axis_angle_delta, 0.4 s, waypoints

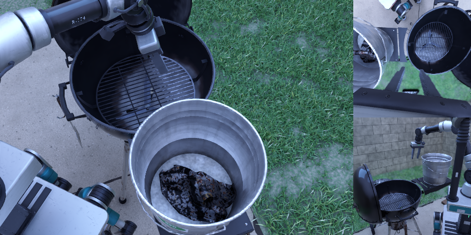R 322 527 1085, 15 21 -96, -63 77 7, 52. Camera 625 -29 1858, -21 46 -87, 91 42 1

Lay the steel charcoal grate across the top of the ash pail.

position: -8.3 7.9 -11.7; rotation: 0.31 -0.45 0.84 3.4; gripper: 4.9
